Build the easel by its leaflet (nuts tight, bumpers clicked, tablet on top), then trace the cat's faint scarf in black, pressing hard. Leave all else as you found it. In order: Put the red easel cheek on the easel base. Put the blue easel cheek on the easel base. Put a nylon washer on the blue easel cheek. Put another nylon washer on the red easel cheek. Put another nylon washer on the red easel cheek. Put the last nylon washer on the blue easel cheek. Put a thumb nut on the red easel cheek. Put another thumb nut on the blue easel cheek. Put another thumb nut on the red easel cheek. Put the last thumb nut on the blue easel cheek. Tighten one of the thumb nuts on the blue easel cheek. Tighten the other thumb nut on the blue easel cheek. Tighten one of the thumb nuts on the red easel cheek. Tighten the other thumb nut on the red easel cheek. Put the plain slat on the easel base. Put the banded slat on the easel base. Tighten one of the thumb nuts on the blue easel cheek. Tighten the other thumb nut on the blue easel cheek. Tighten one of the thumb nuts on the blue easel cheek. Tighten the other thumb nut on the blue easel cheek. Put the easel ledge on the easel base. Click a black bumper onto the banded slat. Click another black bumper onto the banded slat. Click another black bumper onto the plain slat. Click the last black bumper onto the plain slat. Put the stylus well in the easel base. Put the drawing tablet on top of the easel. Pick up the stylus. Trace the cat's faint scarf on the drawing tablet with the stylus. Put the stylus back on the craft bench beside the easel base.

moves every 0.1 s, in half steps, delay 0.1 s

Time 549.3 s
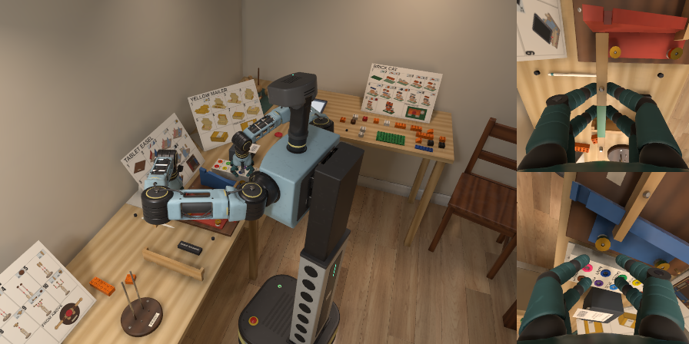C539 R487780591499597525400500494034t519475632i519525631m481525631r481475631e549709619 L419764523497600502594504466005t520509630i519488631m481488630r481509630e431695447

R502542500
R502544498
R502540498
R504534498
R502524498
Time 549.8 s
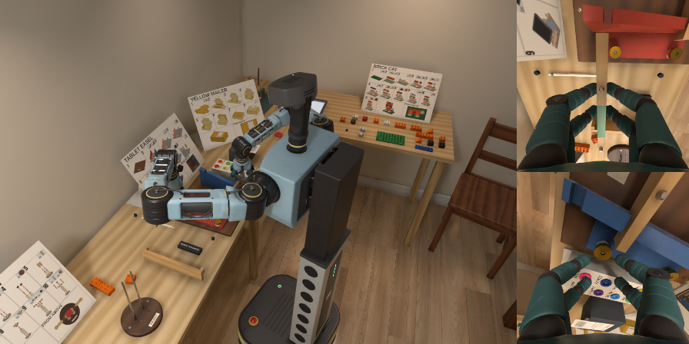C539 R487788591499597525400501494033t519476632i519524631m481525631r481475631e548713618 L419764523497600502594504466005t520509630i519488631m481488630r481509630e431695447

R502516500
R502508500
hold
hold
hold
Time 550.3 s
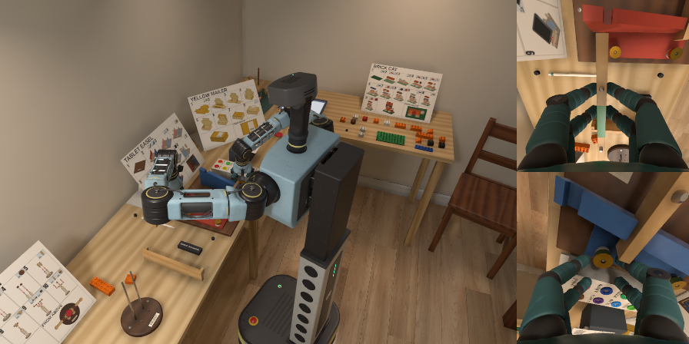C539 R487791591499597525400500494033t519476632i519524631m481525631r481475631e548714618 L419764523497600502594504466005t520509630i519488631m481488630r481509630e431695447

Rt500506500i500494500m500495500r500505500
R502500498500502500500
Rt500506500i500494500m500495500 Lt499474484r500461468
R502500498500504500500t500506500i500499500m500495500r500505500
Rt500501499m500495500
R502498500502504500500m500495500r500505500e494494499
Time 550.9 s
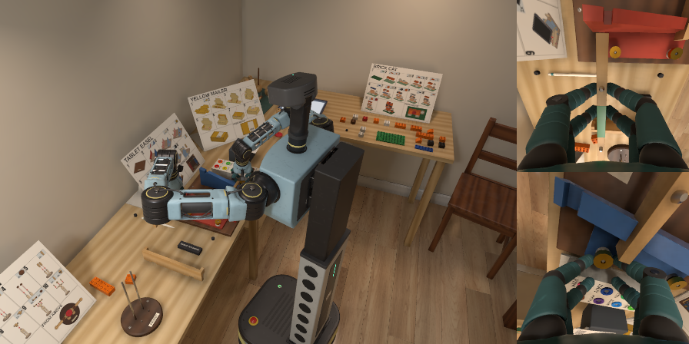C539 R487791591499597525400500496023t519481632i519521632m481519631r481480631e548714617 L419764523497600502594504466005t519509630i519488631m481488630r481509630e431695447

Rm500495500r500505500
Rm500495500
R502500498500502500500m500495500r500505500
R502498498500504500500m500495500r500505500
Rt499500500m500495500
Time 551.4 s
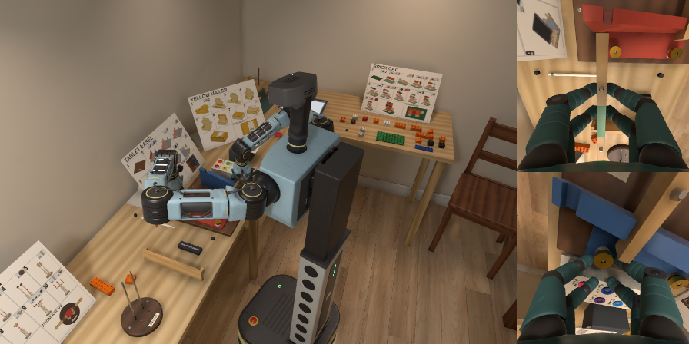C539 R487791591500597526400500498024t519481631i519521632m481512631r481488631e547714617 L419764523497600502594504466005t519509630i519488631m481488630r481509630e431695447

R502498498500506500500m500495500r500505500
R504500498500518500500m500495500r500505500
R506500499500532500500
R506500499500544500500t501506498i500489497m500492496r500507497
R506500499500548500500t501518493i500472488m500476485r500523486
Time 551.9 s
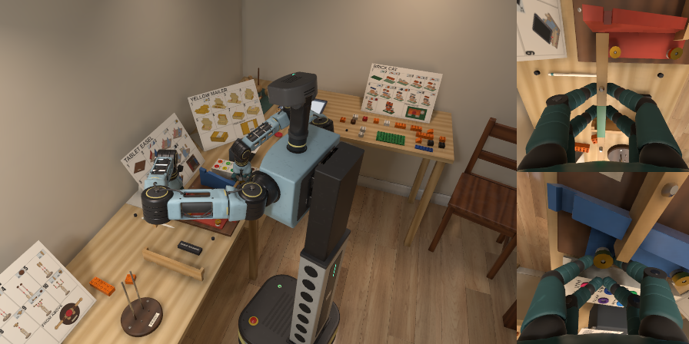C539 R487791591503597526401500510025t518480631i519521632m481506632r481493631e547715617 L419764523497600502594504466005t519509630i519488631m481488630r481509630e431695447

R506498499500548502500t500527486i500459475m500464471r500536472
R508498497500548502500t500530484i500457471m500462467r500538468
R508498497500548500500
R506498497500548500500e488504495
R506498497500548500500
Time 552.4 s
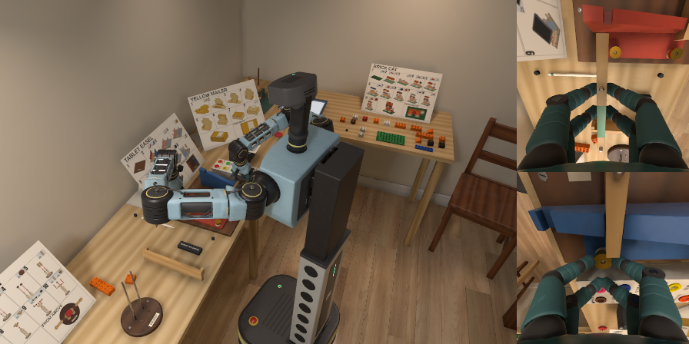C539 R489791591512597523410500544019t519483630i519518631m481504630r481495630e545717616 L419764523497600502594504466005t519509630i519488631m481488630r481509630e431695447

R506498497500548500500i500457470
R506498497500548500500
R506498497500546500500
R504498496500532500500
hold
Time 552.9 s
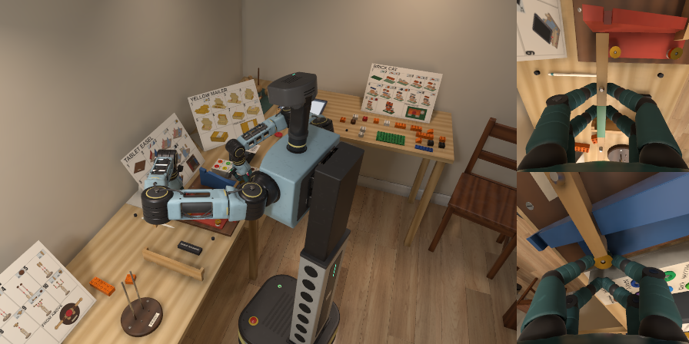C539 R490791590519597518431500572019t519483630i519518631m481504630r481495630e545718615 L419764523497600502594504466005t519509630i519488631m481488630r481509630e431695447

hold
R502498500500502500500
hold
hold
R502498500500498500500t500515494i500475489m500478487r500522487
R502498500500496500500t500501500i500501500m500499500r500499500
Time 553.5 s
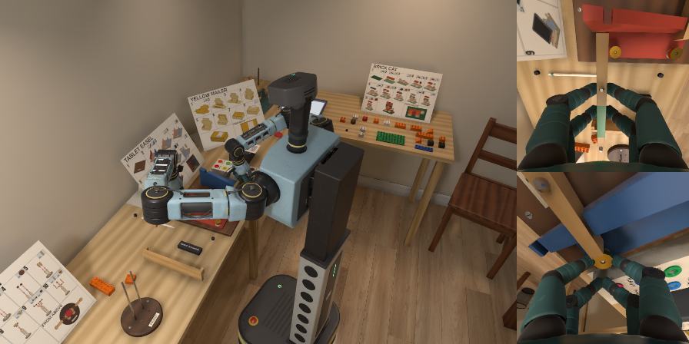C539 R490791590520597517434500575020t519483630i519518631m481504630r481494630e545718615 L419764523497600502594504466005t519509630i519488631m481488630r481509630e431695447

R502498500500494500500t500498500i500502500m500502500r500498500
R502498500500494500500t500496500i500504500m500504500r500496500
R502500500500494502500t500491500i500508500m500514500r500487500
R500500500500494502500t500490500m500517500r500485500
R500500500500494500500t500496500i500502499r500487500
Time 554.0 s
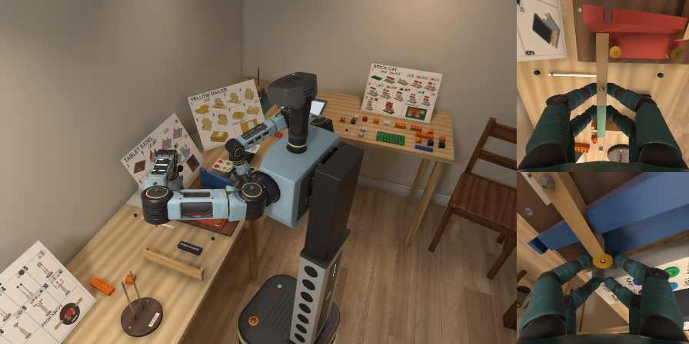C539 R490791590519597518431500572037t519473630i519526632m481516631r481483631e545718615 L419764523497600502594504466005t519509630i519488631m481488630r481509630e431695447

R500498500500490500500t500502500m500509500
R500498500500474500500
R498498502500452500500i500499500
R496498504500436500500
R493498505500430500500e503484506
